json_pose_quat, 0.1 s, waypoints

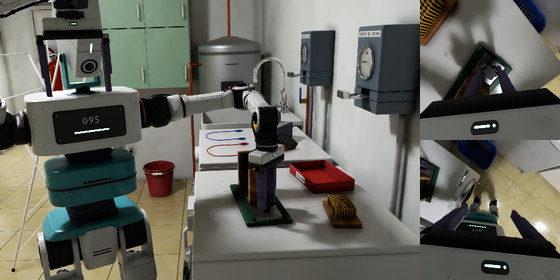R 302 -43 427, 0 0 -100, 0 -100 0, 128. L 414 437 58, 0 0 -100, 41 -91 0, 41. Base. Camera 1273 -183 533, -86 44 -26, 46 89 -3
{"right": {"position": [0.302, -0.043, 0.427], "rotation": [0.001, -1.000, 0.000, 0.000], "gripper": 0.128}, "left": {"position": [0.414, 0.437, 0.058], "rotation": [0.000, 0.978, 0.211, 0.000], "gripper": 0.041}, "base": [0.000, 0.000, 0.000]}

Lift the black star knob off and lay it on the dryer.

{"left": {"position": [0.414, 0.437, 0.062], "rotation": [0.000, 0.948, 0.318, 0.000], "gripper": 0.031}}
